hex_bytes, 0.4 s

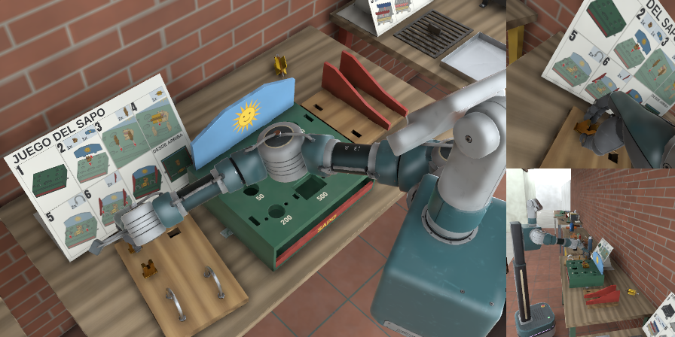R -300 1103 695, 0 100 1, -55 0 84, 24, tips 15 26 125, 24 63 125, 6 67 125, -10 40 66, -22 39 59. Base. Camera 1152, -1 77 64, 100 1 0

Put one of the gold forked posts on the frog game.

7FD7FC83A800800800E998028518018017AC8028007AE801800800800800800800800800800
